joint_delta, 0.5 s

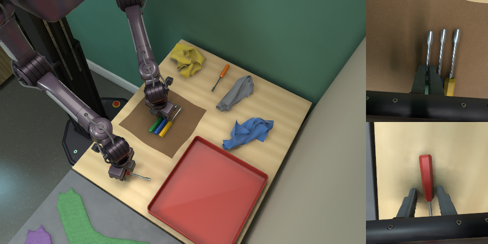R joints -2 -3 7 76 9 -73 -30, 419 -258 815, 1 0 -100, -25 97 0, 35. L joints 11 -1 -44 63 2 -79 -49, 398 23 816, 0 17 -98, 100 -1 0, 6. Torso joints 945. Base. Camera 799 -510 1957, -24 42 -88, 85 53 2

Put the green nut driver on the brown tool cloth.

R501500497499501500501500 L498503501503499500499494 B500500500
